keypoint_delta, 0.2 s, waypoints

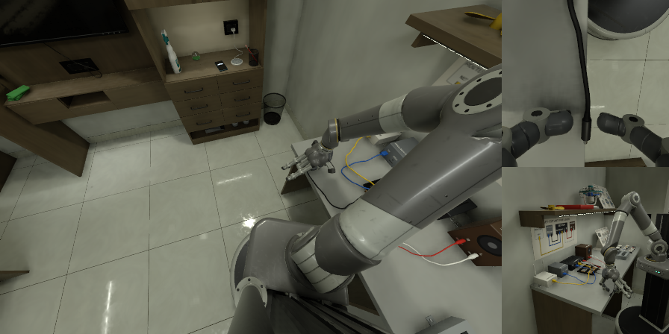R 286 725 417, -11 99 -3, -96 -11 -25, 25, tips 0 -25 158, 30 123 159, 0 23 160, -30 122 159. Base. Camera 741, 0 86 51, 100 0 0

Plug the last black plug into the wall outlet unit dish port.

R499513500501499500501500500t500500500i500502498m500500500r500503496 B500500499
